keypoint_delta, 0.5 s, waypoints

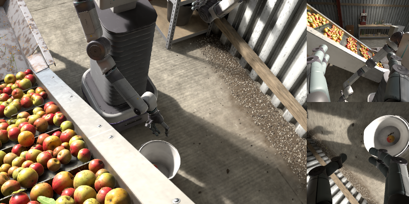R 234 1779 1011, 43 82 -38, -71 56 41, 48, tips 0 -33 145, 12 32 147, -12 32 147. L 247 991 1242, -91 13 -40, -40 4 92, 126, tips 0 75 145, 12 -74 147, -12 -74 147. Camera 2358, 8 82 56, 99 -10 0

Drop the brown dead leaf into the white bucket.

R497467512518487489484514509t500486500i500514500m500514500 L500500500501500500501500500
